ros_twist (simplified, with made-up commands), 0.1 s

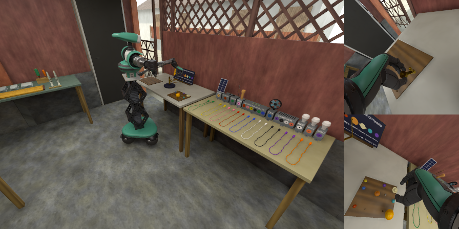R 500 -316 1071, 0 0 -100, 100 2 0, 20, tips 15 22 125, 15 72 125, 6 43 74, -10 40 66, -21 39 60. L 374 245 922, 3 4 -100, -9 -99 -4, 15, tips 15 -31 124, 24 -62 125, 6 -61 125, -10 -43 56, -22 -42 51. Base. Camera -320 -1976 1659, 34 78 -53, 92 -40 -1

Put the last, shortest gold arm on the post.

right_twist: {linear: {x: 0.000, y: 0.000, z: 0.000}, angular: {x: 0.00, y: 0.00, z: 0.00}}
right_gripper: {position: 0.020}
right_thumb: {thumb_x: 0.000, thumb_y: 0.000, thumb_z: 0.000}
right_index: {index_x: 0.000, index_y: 0.000, index_z: 0.000}
right_middle: {middle_x: 0.000, middle_y: 0.000, middle_z: 0.000}
right_ring: {ring_x: 0.000, ring_y: 0.000, ring_z: 0.000}
right_little: {little_x: 0.000, little_y: 0.000, little_z: 0.000}
left_twist: {linear: {x: 0.136, y: -0.176, z: 0.077}, angular: {x: 0.00, y: -0.04, z: -0.50}}
left_gripper: {position: 0.001}
left_thumb: {thumb_x: 0.000, thumb_y: 0.000, thumb_z: 0.000}
left_index: {index_x: 0.000, index_y: 0.000, index_z: 0.000}
left_middle: {middle_x: 0.000, middle_y: 0.000, middle_z: 0.000}
left_ring: {ring_x: 0.000, ring_y: 0.000, ring_z: 0.000}
left_little: {little_x: 0.000, little_y: 0.000, little_z: 0.000}
cmd_vel: {linear: {x: 0.000, y: 0.000}, angular: {z: 0.00}}
